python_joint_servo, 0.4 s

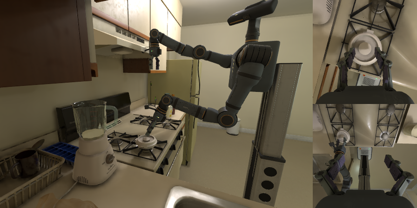R joints 98 -21 18 3 -115 22, 627 7 489, 0 0 -100, 0 -100 0, 106. L joints 9 -6 97 -14 -78 -163, 574 223 116, 47 15 -87, 31 -95 0, 57. Torso joints 937. Camera 232 966 479, 36 -91 -23, -93 -37 1
right.servo_j([1.710, -0.372, 0.311, 0.054, -2.010, 0.392])
right.gripper.move(0.106)
left.servo_j([0.156, -0.096, 1.701, -0.244, -1.362, -2.850])
left.gripper.move(0.057)
torso.move(0.937)

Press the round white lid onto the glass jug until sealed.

right.servo_j([1.712, -0.372, 0.306, 0.055, -2.008, 0.393])
left.servo_j([0.162, -0.085, 1.689, -0.232, -1.356, -2.846])
